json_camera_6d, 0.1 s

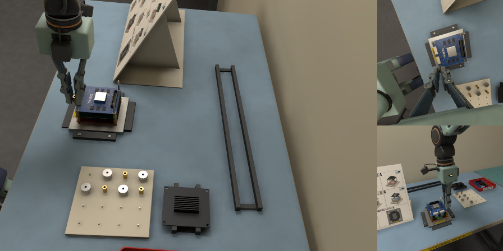R -255 -69 810, -13 68 72, 99 10 9, 8. Base. Camera 675, 9 -68 -73
{"arm": {"position": [-0.255, -0.069, 0.810], "rotation": [0.009, -0.729, 0.685, 0.991, 0.097, 0.090], "gripper": 0.008}, "base": [0.000, 0.000, 0.000]}

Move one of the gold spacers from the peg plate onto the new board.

{"arm": {"position": [-0.255, -0.067, 0.813], "rotation": [0.009, -0.729, 0.685, 0.991, 0.096, 0.089], "gripper": 0.000}, "base": [0.000, 0.000, 0.000]}
